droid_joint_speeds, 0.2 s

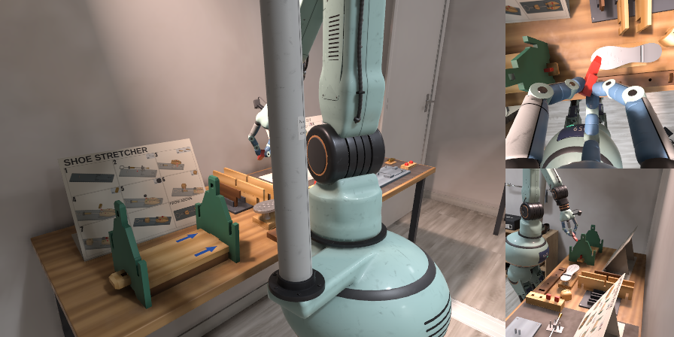R joints 23 -14 143 23 28 86, 308 -91 269, 34 1 -94, -57 -80 -21, 6, tips 0 -15 146, 6 7 143, -5 7 143. Torso joints 299. Base. Camera -367 546 510, 72 -63 -30, -66 -75 -1

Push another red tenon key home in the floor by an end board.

[-0.79, -0.10, -0.11, -0.91, 0.23, 0.08, 0.90, 0.000, 0.000, 0.000, 0.000, 0.000, 0.000, 0.000, 0.000, 0.000, 0.000, 0.000, 0.000, 0.00]
